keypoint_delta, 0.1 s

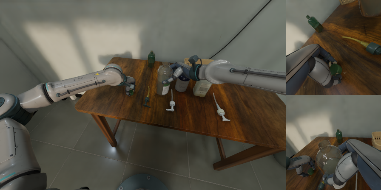R 107 326 427, -76 64 9, 11 -1 99, 64, tips 15 8 123, 21 88 123, 4 85 123, -13 82 120, -28 83 106. L -72 476 468, 0 100 -1, -41 -1 -91, 30, tips 16 -22 122, 21 -67 123, 4 -67 123, -13 -68 120, -27 -69 108. Camera 493, 0 73 68, 100 0 0

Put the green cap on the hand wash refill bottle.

R500499500502500514499500485t505548483i500476500m500483497r501493499l500500500 L500502500507500516493500484t500496499i500505499m500503499r500503500l500502500
